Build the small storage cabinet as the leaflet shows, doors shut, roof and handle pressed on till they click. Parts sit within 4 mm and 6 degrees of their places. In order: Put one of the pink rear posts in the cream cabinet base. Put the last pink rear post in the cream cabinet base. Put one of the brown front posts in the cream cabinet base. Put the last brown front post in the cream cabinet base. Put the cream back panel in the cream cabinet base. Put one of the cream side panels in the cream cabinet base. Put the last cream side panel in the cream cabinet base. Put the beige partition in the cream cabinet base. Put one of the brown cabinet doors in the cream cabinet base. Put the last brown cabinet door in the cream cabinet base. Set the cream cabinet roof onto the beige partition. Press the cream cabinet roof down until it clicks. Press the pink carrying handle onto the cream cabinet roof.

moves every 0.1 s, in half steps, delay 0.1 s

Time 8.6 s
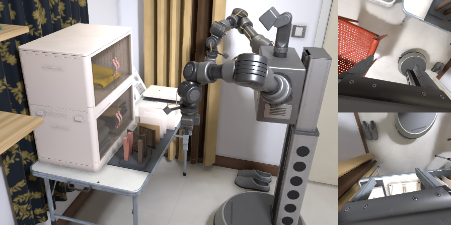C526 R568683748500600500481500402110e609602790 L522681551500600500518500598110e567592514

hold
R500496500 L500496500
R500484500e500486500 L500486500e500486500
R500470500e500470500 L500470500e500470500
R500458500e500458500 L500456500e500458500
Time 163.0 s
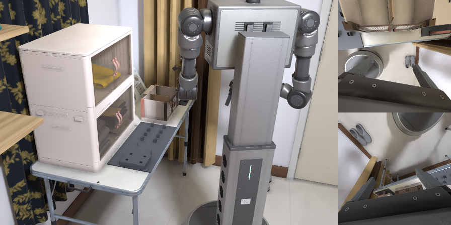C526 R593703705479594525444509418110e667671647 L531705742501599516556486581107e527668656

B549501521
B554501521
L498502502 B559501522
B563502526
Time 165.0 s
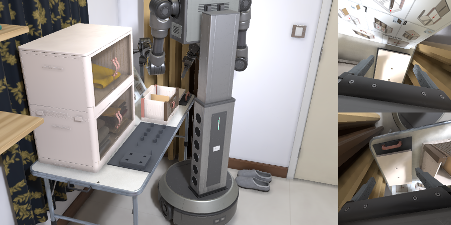C526 R530703815472595516474509404110e619671786 L460705830496599515526486595107e484668748

hold
hold
hold
hold
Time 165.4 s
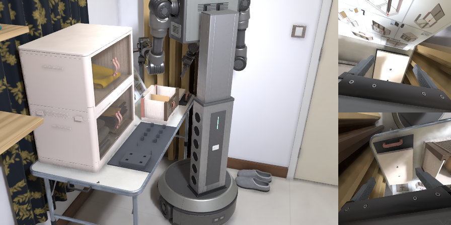C526 R529703816472595516474509404110e617671789 L459705831496599516526486596107e483668750

hold
R503522504498500498500 L499522504496500503500
R504544501496500499500 L500542502494500503500
R506564501493502497500 L500558502492502503500
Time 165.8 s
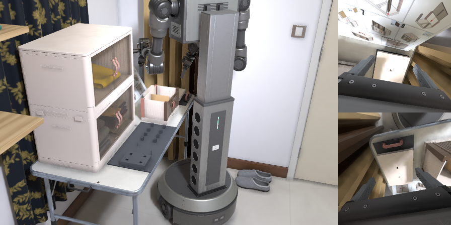C526 R530706817472595515475508404110e617671788 L459708832495599514526488596107e482668750

R508572501491502497500 L499568504492502501500
R509582503491502496500 L499578508491502497500
R509586503491502496500 L501580508491502494500
R509578504493502495500 L503574506493502493500
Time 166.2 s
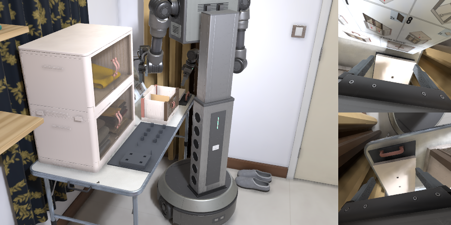C526 R531722817475596510474503404110e613671775 L459723832496600508527494596107e481667752

R508566501495502497500 L505562503495500493500
R506550501498502498500 L502546502497500492500
R504536499 L502530502
R502518500 L500518500
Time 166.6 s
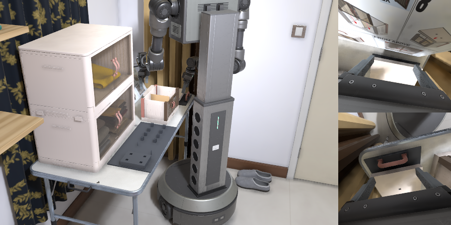C526 R532735817477597507473500404110e609671771 L459735833501600504527496596107e482665758

R500508500 L500510500500500500500
R500504500
hold
hold
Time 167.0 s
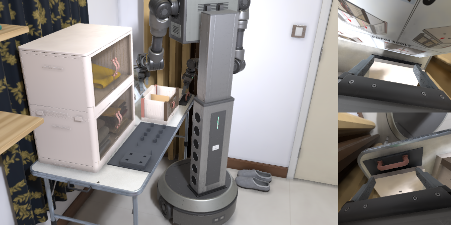C526 R532737817477597507472500404110e609671771 L459737833501600504527496596107e482665759

hold
R502514500498502498500 L500518500
R502530500 L500536500500502500500
R500538500 L502546500
R498536500 L504544499
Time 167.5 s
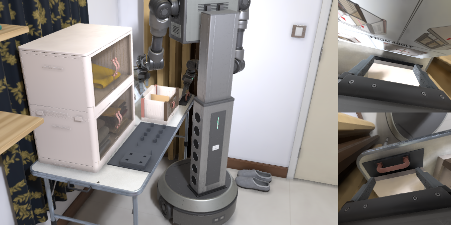C526 R533740817478597506472499404110e608671771 L459740833501600504528496596107e481664760

R492524501 L509530496
R487510504 L515512495
R483500505 L517502495
R485498505 L515500495
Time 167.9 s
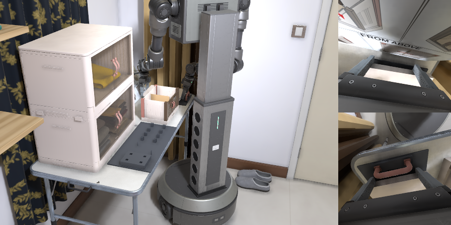C526 R531745817478597506472499404110e606671772 L461747833501600504528496596107e481663761

R483496505 L517502493
hold
hold
hold
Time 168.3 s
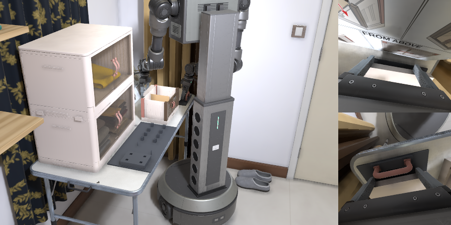C526 R531746817480598505472499404110e605671773 L461746833500600504528496596107e482664761

R483476507 L519484494
R481458507 L519466494
R481440507 L519450494
R481430506503502508500 L519442493
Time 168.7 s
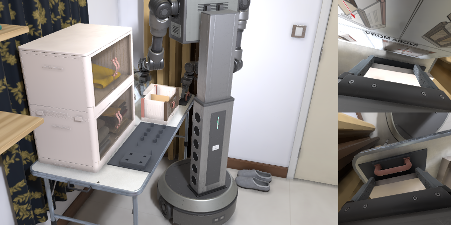C526 R531742818481598505472499404110e605671773 L461743833500600504528496596107e482665759

R482422503 L519434493
R484418501 L522428488
R489418498501500508500 L527428483497500496500
R497418492 L534428474
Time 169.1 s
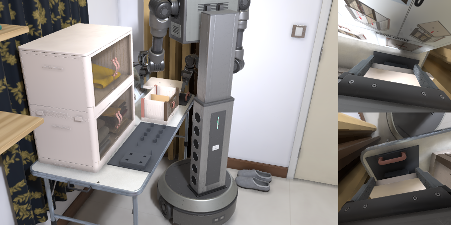C526 R531729817481598505472500404110e609671774 L461729832500600505528496596107e483666755

R507426481503498508500 L542438462497498496500
R515436471503498508500 L552448448497498496500
R523454459501496508500 L559466434497496496500
R530468454501494508500 L566478425499494494500
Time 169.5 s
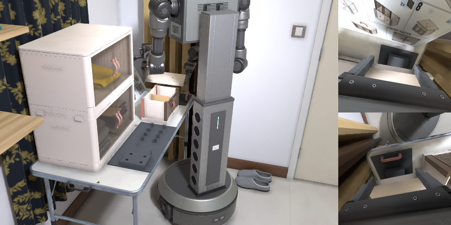C526 R536715813481598505475500403110e615671774 L466715826499600504525496597107e484668748

R536480449501494508500 L571490420499494494500e533516423
R539488444502492510500 L574496416499494496500e531512415
R539492446500492510500 L576500413497492496500
R539492444499490508500e568476472 L575502409497490496500
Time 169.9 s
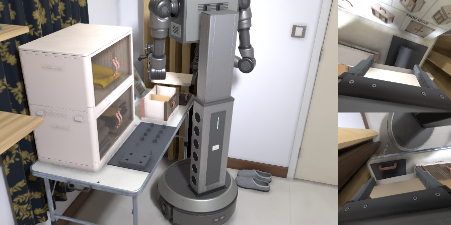C526 R547711802481598504481501402110e629668770 L476712811499600505519496598107e487671733

R537492447499488508500e567474480 L573502410499488494500
R536494451501486508500e566470480 L575502407499486494500
R535494455501484508500e557468467 L572500406499484496500
R531494458499480508500e544470453 L570500404499480496500
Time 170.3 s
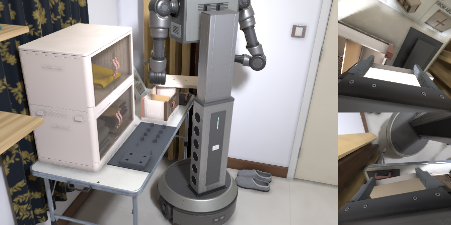C526 R559711791480598502491500400110e644663766 L487712793499600504509496599107e487671715

R521492470500478510500 L563500409499478496500
R509494482499476508500 L557500421501476496500
R495494497499474508500 L545498433501476494500
R483494509499474508500 L536498449501474494500
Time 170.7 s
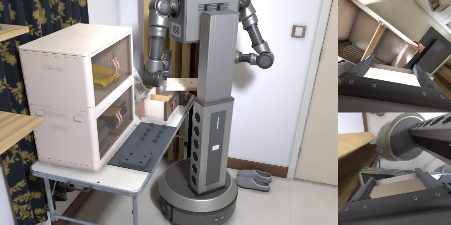C526 R568711785480598498508500400110e650657755 L497712775497600503492497600107e479668699

R471494519499474506500 L524498463501476496500
R459496532499474506500 L517498479503476495500
R451496541499474506500 L509498492503476495500
R445494544497476507500 L504498501503476495500
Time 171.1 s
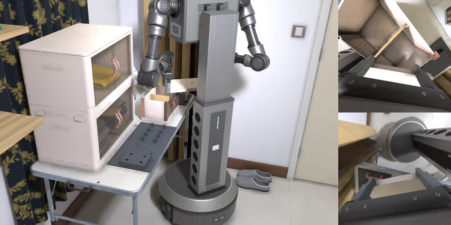C526 R567711790480598494527499404110e638659747 L499712766497600503473497596107e474665692

R442494541497480507500 L501498506503480495500
R445494534497482507500 L502498510503484495500
R454496525497488507500 L506498511504488497500
R462496515497492507500 L508496511504492497500
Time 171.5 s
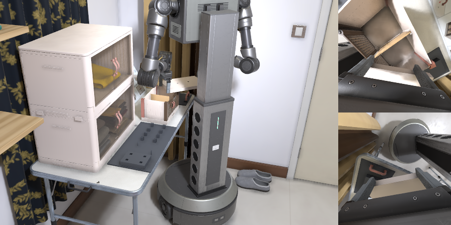C526 R559711801482598491542499409110e625666754 L496713766497600502458497590107e475665691

R470496505497496507500 L512496510504496497500
hold
R480496491
hold
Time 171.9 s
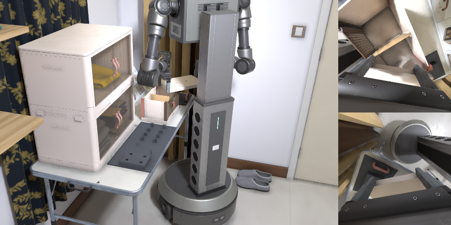C526 R556711804482598490547499412110e621668758 L495712766497600502453497588107e474665691

hold
hold
hold
R484496489497502507500 B500500502
B500500505
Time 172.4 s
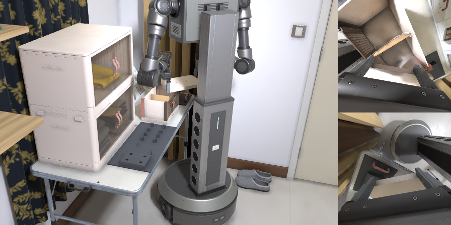C526 R556711805482598490547500412110e621668758 L495712766497600502453497588107e474665691

B501500508
B501500510
B501500512
B501500514
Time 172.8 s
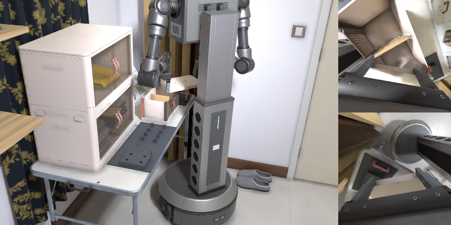C526 R554711805482598490549500413110e620668759 L494712765496600502451496587107e475665690

B501500516
B502500517
B502500517
L514498510 B501500516
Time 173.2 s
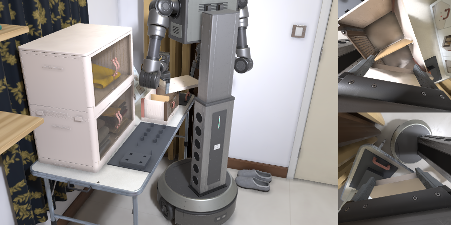C526 R551711805483598489553500415110e619668762 L493712762496600502447496584107e477665686

B501500516
B502500516
B502500516
R484496489 B501500514
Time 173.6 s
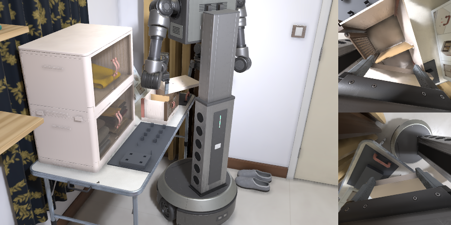C526 R547711805483598488557500418110e617668766 L491712760496600502443496582107e479665683

B501500511
B501500509
L516496509 B500500507
B500500505
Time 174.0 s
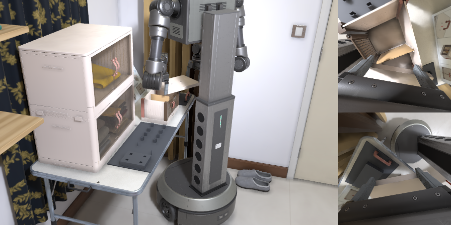C526 R544711805484598487560500420110e616668769 L490713758496600502440496580107e481665681

hold
B500500501
B500500503
B501500506
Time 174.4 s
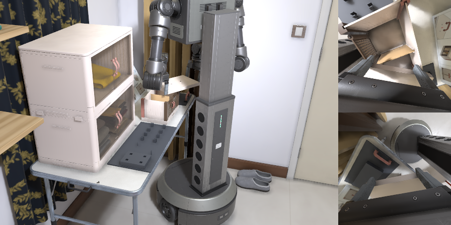C526 R544711805484598487561500421110e616668769 L490712758496600502439496579107e482665680

B501500509
B501500511
B501500513
B501500515
